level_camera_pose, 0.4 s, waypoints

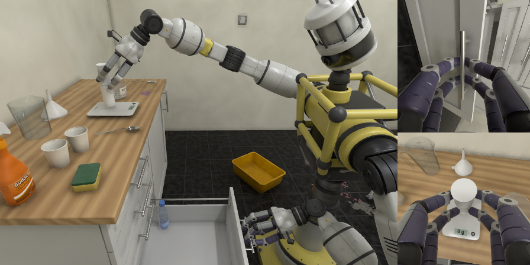R -432 312 1074, -67 73 -10, -17 -2 99, 36, tips 30 -30 234, 29 32 235, -29 26 234, -29 -24 233. L 236 969 738, -88 47 -1, -47 -88 -1, 0, tips 30 6 232, 29 -12 237, -29 -9 235, -29 9 233. Camera 1188, 0 48 87, 100 0 0
R392578519433573490483498599036t500500500i500500500m500500500r500500500 L559742435412547499453412499000t500500500i500500500m500500500r500500500

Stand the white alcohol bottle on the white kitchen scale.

R392582519433574489483499598021t500517494i500475491m500485495r500514495 Lt500477488i500546473m500542476r500464480
